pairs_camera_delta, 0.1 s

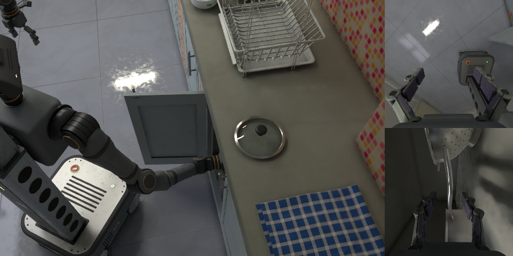R 258 128 1571, 99 -14 8, 1 55 84, 59. L -711 -378 1545, 3 55 84, 90 35 -26, 106. Camera 1477, -3 -54 -84

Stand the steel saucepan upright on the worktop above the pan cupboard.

R: position x=+22 y=+0 z=+3 rotation rx=+0.1 ry=+1.5 rz=-0.6 | L: position x=+0 y=+0 z=+0
